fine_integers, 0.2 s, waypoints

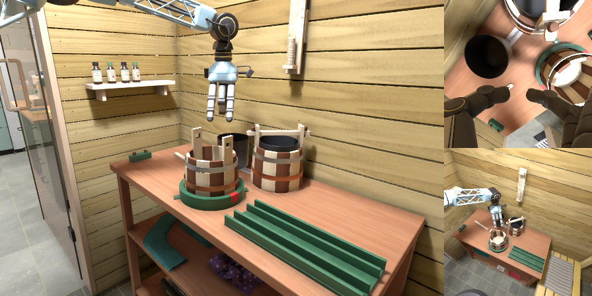R 727 -494 1019, 6 0 -100, -100 -4 -6, 25, tips 0 -25 158, 30 125 157, 0 23 160, -30 124 157. Camera -203 -622 1191, 94 14 -31, 14 -99 0
72654,-49369,101868,-22343,21480,-613,2474,0,-2486,15822,3034,12465,15708,0,2318,16029,-3034,12447,15691

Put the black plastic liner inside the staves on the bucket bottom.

77071,-50740,102044,-23943,19998,-360,2456,0,-2522,15831,3034,12462,15721,0,2351,16099,-3034,12384,15754
